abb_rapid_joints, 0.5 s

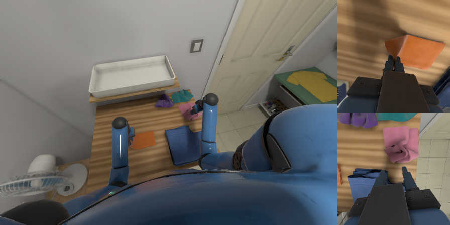R joints 19 4 119 10 -105 -25, 486 -320 933, 33 5 -94, 17 -99 1, 47. L joints -8 2 107 -3 -110 8, 437 173 846, -1 4 -100, 0 -100 -4, 9. Torso joints 696. Base. Camera 98 -18 1609, 53 -14 -84, -26 -97 0
T_ROB_R: MoveAbsJ [19.4,4.4,118.6,9.6,-105.2,-25.4], vmax, fine, tool0;
T_ROB_R: g_MoveTo 46.5;
T_ROB_L: MoveAbsJ [-8.3,2.2,107.1,-2.5,-110.2,7.5], vmax, fine, tool0;
T_ROB_L: g_MoveTo 8.9;
Set_torso [696.5];
Set_base [0.0,0.0,0.0];

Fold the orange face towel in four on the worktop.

T_ROB_L: MoveAbsJ [-12.2,2.0,108.0,-6.0,-110.2,10.3], vmax, fine, tool0;
T_ROB_L: g_MoveTo 4.9;
Set_base [0.1,-0.2,0.0];
